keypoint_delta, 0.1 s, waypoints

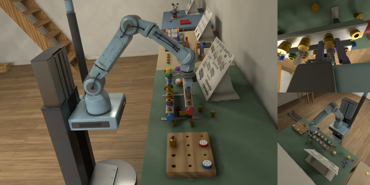R 191 634 1240, 0 100 0, -9 0 -100, 26. Base. Camera 1591, -5 44 90, 99 11 0

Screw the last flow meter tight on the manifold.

R502501499502500475496500529 B500500500
